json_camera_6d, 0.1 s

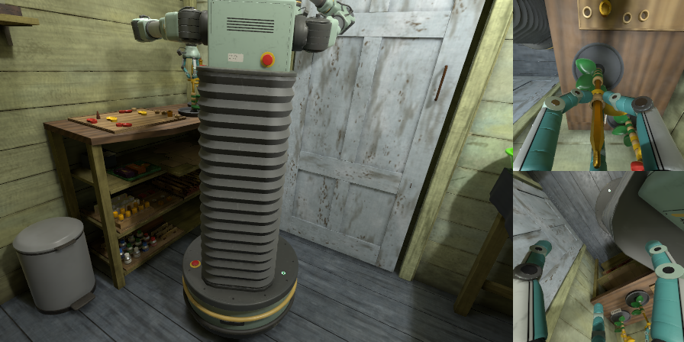R 139 -520 1115, -6 92 39, -100 -9 5, 142, tips 0 -82 147, 71 41 147, -71 41 147. L -354 -524 1455, -6 92 39, -100 -5 -4, 21, tips 0 16 146, 15 -9 146, -18 -11 146. Base. Camera 1117, 6 -92 -39
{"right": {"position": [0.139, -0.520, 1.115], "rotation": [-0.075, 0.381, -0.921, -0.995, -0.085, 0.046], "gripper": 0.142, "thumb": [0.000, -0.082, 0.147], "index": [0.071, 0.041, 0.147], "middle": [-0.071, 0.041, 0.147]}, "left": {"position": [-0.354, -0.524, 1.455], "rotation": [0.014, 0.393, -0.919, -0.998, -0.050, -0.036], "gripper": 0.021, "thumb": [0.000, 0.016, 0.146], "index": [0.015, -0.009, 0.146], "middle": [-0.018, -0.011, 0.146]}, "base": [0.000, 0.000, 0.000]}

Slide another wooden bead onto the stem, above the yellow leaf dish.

{"right": {"position": [0.139, -0.520, 1.115], "rotation": [-0.075, 0.382, -0.921, -0.995, -0.084, 0.046], "gripper": 0.142, "thumb": [0.000, -0.082, 0.147], "index": [0.071, 0.041, 0.147], "middle": [-0.071, 0.041, 0.147]}, "left": {"position": [-0.355, -0.520, 1.457], "rotation": [0.015, 0.392, -0.920, -0.998, -0.049, -0.037], "gripper": 0.006, "thumb": [0.000, 0.010, 0.143], "index": [0.006, -0.004, 0.141], "middle": [-0.008, -0.004, 0.141]}, "base": [0.000, 0.000, 0.000]}
